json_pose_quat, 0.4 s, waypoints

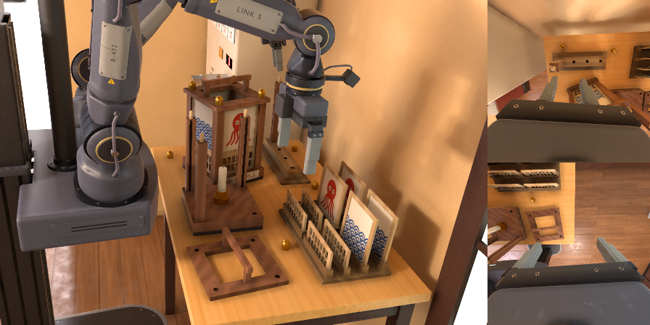R 381 -386 364, 0 0 -100, 0 -100 0, 110. L 642 323 326, 19 -4 -98, -20 -98 0, 44. Base. Camera -10 -1144 756, 32 84 -44, 94 -32 6
{"right": {"position": [0.381, -0.386, 0.364], "rotation": [0.001, -1.000, 0.000, 0.001], "gripper": 0.110}, "left": {"position": [0.642, 0.323, 0.326], "rotation": [0.011, 0.990, -0.100, 0.098], "gripper": 0.044}, "base": [0.000, 0.000, 0.000]}

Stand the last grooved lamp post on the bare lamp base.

{"right": {"position": [0.381, -0.386, 0.365]}, "left": {"position": [0.672, 0.357, 0.307], "rotation": [0.002, 0.994, -0.038, 0.104]}}
